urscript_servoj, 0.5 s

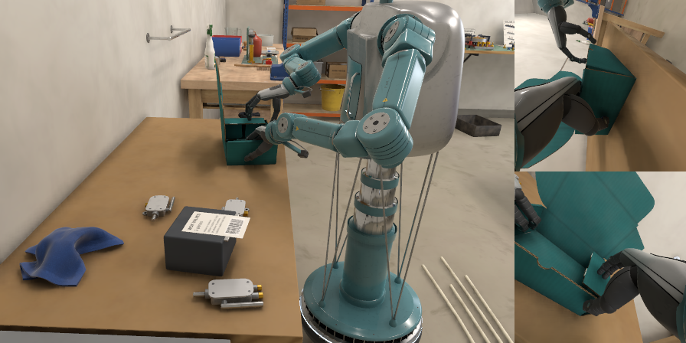R joints 65 35 -95 135 2 -97 93, 410 -86 929, 29 1 -96, 96 5 29, 60, tips 15 9 125, 21 84 125, 4 85 125. L joints 32 55 -59 119 36 -23 -25, 447 131 879, 60 -12 -79, -14 96 -25, 12, tips 13 -36 122, 21 -62 124, 4 -63 124. Torso joints 331. Base. Camera 415 1292 1331, 0 -92 -40, -100 -1 2
servoj([1.1328, 0.6057, -1.6591, 2.3480, 0.0356, -1.6936, 1.6162]) # right
rq_move(95) # right
set_thumb([0.015, 0.009, 0.125]) # right
set_index([0.021, 0.084, 0.125]) # right
set_middle([0.004, 0.085, 0.125]) # right
servoj([0.5544, 0.9605, -1.0226, 2.0716, 0.6331, -0.4032, -0.4296]) # left
rq_move(224) # left
set_thumb([0.013, -0.036, 0.122]) # left
set_index([0.021, -0.062, 0.124]) # left
set_middle([0.004, -0.063, 0.124]) # left
set_torso([0.331])
set_base([0.000, 0.000, 0.0000])

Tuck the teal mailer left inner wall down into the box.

servoj([1.1289, 0.6096, -1.6561, 2.3367, 0.0633, -1.6781, 1.6146]) # right
rq_move(135) # right
set_thumb([0.015, 0.010, 0.125]) # right
set_middle([0.004, 0.076, 0.124]) # right
servoj([0.5567, 0.9597, -1.0263, 2.0623, 0.6426, -0.3928, -0.4311]) # left
rq_move(255) # left
set_thumb([0.018, -0.057, 0.114]) # left
set_index([0.020, -0.045, 0.118]) # left
set_middle([0.005, -0.051, 0.120]) # left
